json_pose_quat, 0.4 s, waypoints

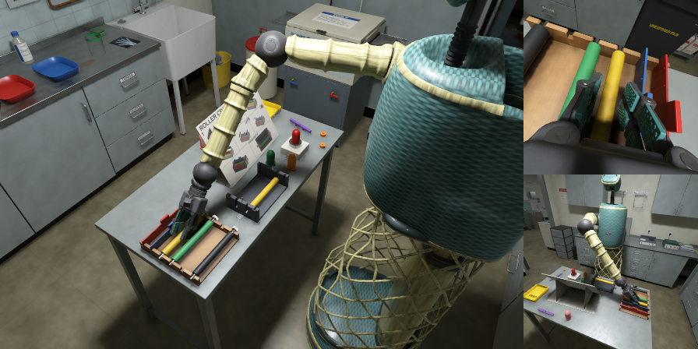R 725 353 52, 11 69 -72, 99 -16 0, 36. Base. Camera 134 951 1105, 30 -65 -70, -91 -42 0
{"arm": {"position": [0.725, 0.353, 0.052], "rotation": [0.243, -0.705, -0.602, -0.285], "gripper": 0.036}, "base": [0.000, 0.000, 0.000]}

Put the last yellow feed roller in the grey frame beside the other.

{"arm": {"position": [0.725, 0.352, 0.052], "rotation": [0.245, -0.705, -0.600, -0.290], "gripper": 0.002}, "base": [0.000, 0.000, 0.001]}
